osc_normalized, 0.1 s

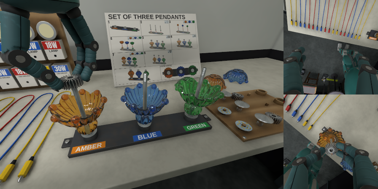R 403 31 163, 0 0 -100, 68 -73 0, 26, tips 0 -22 145, 12 21 146, -12 21 146. L 335 372 292, 0 0 -100, 7 -100 0, 126, tips 0 75 145, 12 -74 147, -12 -74 147. Base. Head -18 32. Camera 193 -27 242, 80 -26 -53, -31 -95 0

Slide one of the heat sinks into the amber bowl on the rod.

[0.000, 0.002, -0.096, 0.000, 0.000, 0.000, 0.82, 0.000, 0.000, 0.000, 0.000, 0.000, 0.000, 0.000, 0.000, 0.000, 0.000, 0.000, 0.000, 0.000, 0.000, 0.000, -1.00, 0.000, 0.000, 0.000, 0.000, 0.000, 0.000, 0.000, 0.000, 0.000, 0.000, 0.000, 0.000, 0.000, 0.000]
